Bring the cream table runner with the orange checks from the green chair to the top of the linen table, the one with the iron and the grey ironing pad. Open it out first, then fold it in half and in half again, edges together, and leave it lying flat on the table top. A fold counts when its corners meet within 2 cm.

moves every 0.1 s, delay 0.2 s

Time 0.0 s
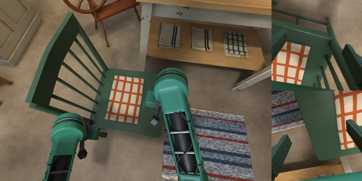C570 R521640280500600500401500515104e544603192 L448663255500600500401500515104e425621165

hold
B503498500
B510494500
B519487500
B529480500
B538475500
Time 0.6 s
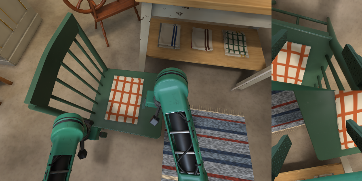C570 R521641280500600500401500515104e545602192 L447663254500600500401500515104e426621166

B545470499
B550467499
B553465500
B555463500
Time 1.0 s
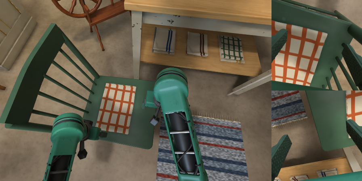C570 R521640280500600500401500515104e544603192 L448663255500600500401500515104e425621165

B556462500
B554464499
B551466499
B545470500
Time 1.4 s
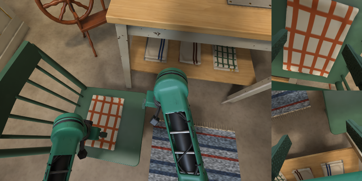C570 R521640280500600500401500515104e544603191 L448663255500600500401500515104e425621165

B538475500
B530480500
B521486500
B511492500
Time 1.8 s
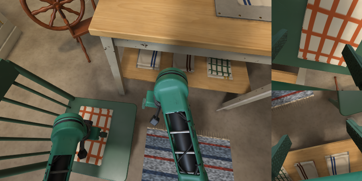C570 R522640280500600500401500515104e544603191 L448663255500600500401500515104e425621165

hold
hold
hold
hold
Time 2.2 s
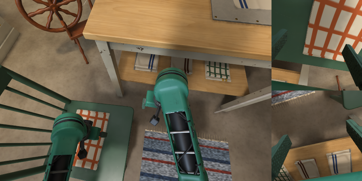C570 R521640280500600500401500515104e544602192 L448663255500600500401500515104e425621166

hold
hold
hold
hold
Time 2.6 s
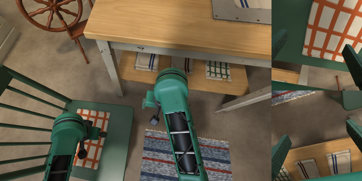C570 R521640280500600500401500515104e544603191 L448663255500600500401500515104e425621165

R499502500500495500497 L500500502500505500497
R498504501500489500489e499510502 L502501504500511500489e501500502
R496508501500481500500e499508502 L503502507500519500500e501505508
R494511501500472500478 L504503509500528500479
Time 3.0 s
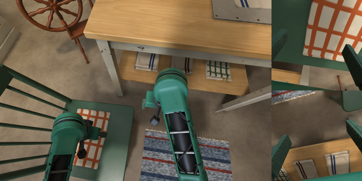C570 R521641280500600500400500508104e544604192 L448663255500600500403500523103e425621166

R492515501500464500500 L505504512500536500500
R491516501500459500481 L506505514500541500484
R490517501500457500500 L506505515500542500500
R490517501500457500485 L506504515500543500483
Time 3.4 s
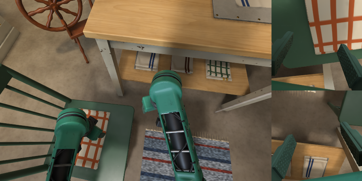C570 R518646280500600500408500461076e543607193 L450664260500600500424500565077e426624172

R491518501500456500500 L505505514500544500500
R491517501500457500484 L505505514500543500484
R490517501500457500500 L506506514500543500500
R490517501500457500487 L506508514500543500487
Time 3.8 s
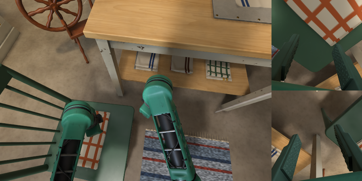C570 R514653281500600500448500414056e543613194 L452666266500600500477500597056e428627178

R491517501500456500500 L506510515500544500500
R491517501500456501490 L506512515500544500489
R490516502500456501500 L506515515500544500500
R490516501500456500491 L506516514501543499491
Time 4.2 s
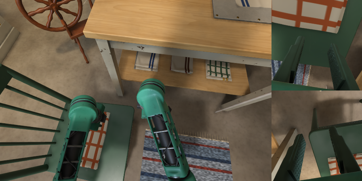C570 R510660281500600500509500400039e542617194 L455670272499600499538501592038e430630184

R490516501500456500500 L506517514501544499500
R491517501500457500491 L506517514500543500491
R491517501500456500500 L506517515500544500500
R491516501500457500493 L506516515500543500493
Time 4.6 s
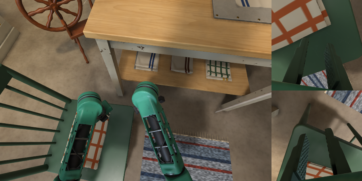C570 R506667282500600500565500424025e540620196 L457677278500600500585500553025e431632189

R492514501500461501500 L505514513501539500500
R493513500500466501497 L504512511501534500500
R495509500501476500500 L503509507500524500500
R496506500501485500500 L502506505500515500500
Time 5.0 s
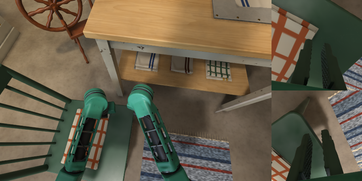C570 R502673282500600499596500471016e540623196 L460683283500600500600500499018e432634194

R498502501500492500500 L501503502500508500500
L501501501500503499497
R500500500
L500500500
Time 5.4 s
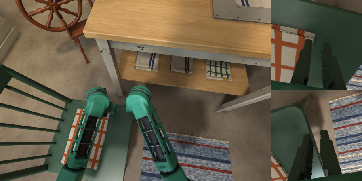C570 R502675282500600500599500486016e539623196 L460685285500600500599500485018e433634195

hold
hold
hold
hold
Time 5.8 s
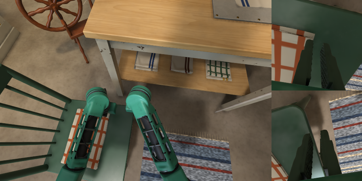C570 R501675282500600500599500485016e539623196 L460685285500600500599500485015e433634195

L494507496500500500507
L488514491
L485520488
L487520490
L493516495
L498512499
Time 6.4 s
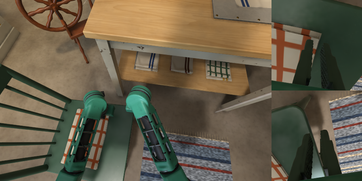C570 R501675282500600500599500485016e539623196 L456691281500600500599500485015e431634190

L500507501
L500504500
L500502499
hold
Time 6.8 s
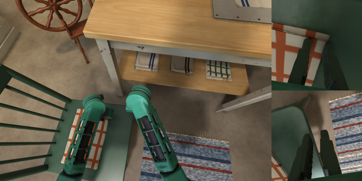C570 R501675282500600500599500485016e539623196 L454695281500600500599500485022e431634189

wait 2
L500501500
L500502500500500500492
L500503500
L500503499500500500490
